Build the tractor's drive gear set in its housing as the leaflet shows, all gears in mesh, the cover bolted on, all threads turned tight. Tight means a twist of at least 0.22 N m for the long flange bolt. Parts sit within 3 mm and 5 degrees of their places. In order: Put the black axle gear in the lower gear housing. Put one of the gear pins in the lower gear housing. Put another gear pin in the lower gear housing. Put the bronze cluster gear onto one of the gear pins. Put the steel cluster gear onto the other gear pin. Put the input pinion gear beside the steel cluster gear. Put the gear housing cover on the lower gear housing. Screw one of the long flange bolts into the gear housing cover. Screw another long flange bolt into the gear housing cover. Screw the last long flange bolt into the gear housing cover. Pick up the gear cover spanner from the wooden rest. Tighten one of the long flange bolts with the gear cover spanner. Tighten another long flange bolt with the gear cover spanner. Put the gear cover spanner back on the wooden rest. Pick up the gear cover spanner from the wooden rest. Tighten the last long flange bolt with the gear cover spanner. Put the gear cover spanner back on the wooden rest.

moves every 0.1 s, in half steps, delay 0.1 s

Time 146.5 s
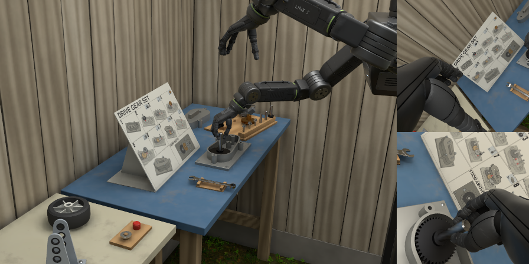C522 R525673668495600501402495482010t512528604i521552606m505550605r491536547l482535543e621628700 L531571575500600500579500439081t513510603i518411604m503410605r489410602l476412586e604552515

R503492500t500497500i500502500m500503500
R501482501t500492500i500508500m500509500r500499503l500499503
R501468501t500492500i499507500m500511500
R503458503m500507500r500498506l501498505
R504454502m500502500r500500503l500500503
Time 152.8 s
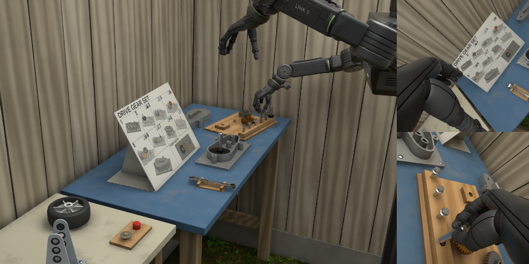C522 R575674752500600500402500482003t513531603i520544605m505549605r491534552l483533547e669611746 L531571575500600500579500439081t513510603i518411604m503410605r489410602l476412586e604552515

R485486372
R482492366r500501498l500501498
R479492366
R472492367
R456492377r500501498l500501499
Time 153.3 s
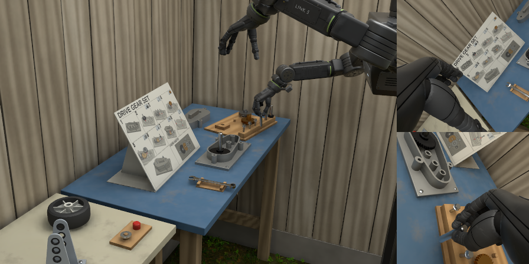C522 R571670726500600500402500482002t513531603i520544605m505549605r492534549l482533544e667616742 L531571575500600500579500439081t513510603i518411604m503410605r489410602l476412586e604552515

R439492385
R422492395
R410492403
R403492410
R400492413
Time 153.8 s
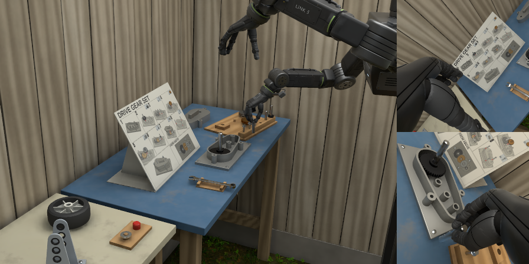C522 R559669704500600500402500482002t513531603i520544605m505549605r492535547l482534543e653627730 L531571575500600500579500439081t513510603i518411604m503410605r489410602l476412586e604552515

R398494414
R400494416
R409500423
R422508433
R444520451
